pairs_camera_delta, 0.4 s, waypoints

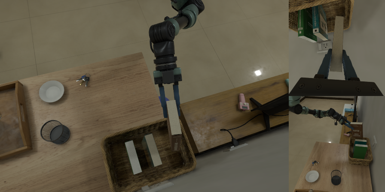R 86 53 576, 14 98 17, 99 -13 -7, 28. Camera 817, 8 -36 -93

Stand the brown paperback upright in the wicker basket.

position x=+8 y=+54 z=+0 rotation rx=+9.0 ry=-16.0 rz=-7.0 grip=-28
